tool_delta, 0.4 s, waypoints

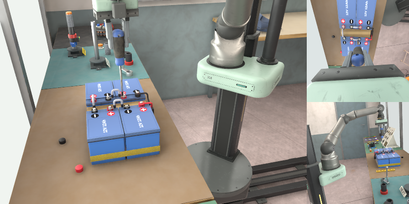R -99 229 729, 0 100 0, 93 0 36, 31. Camera 1312, 0 50 87, 100 1 0

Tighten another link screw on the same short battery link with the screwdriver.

R501491500500500397470
